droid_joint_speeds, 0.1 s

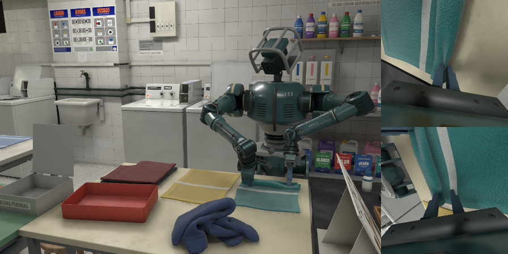R joints 86 11 -107 59 121 -96 -45, 453 -67 863, -55 1 -84, 84 0 -55, 27. L joints 101 25 -125 126 56 -66 22, 384 90 841, 37 0 -93, -93 -1 -37, 8. Torso joints 371. Base. Camera 1801 116 1397, -93 -31 -22, -31 95 -2

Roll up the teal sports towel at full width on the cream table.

[0.20, 0.27, 0.02, 0.70, -0.25, 0.42, 0.36, 0.72, 0.00, 0.00, 0.00, 0.00, 0.00, 0.00, 0.00, 0.96, 0.000, 0.000, 0.000, 0.00]
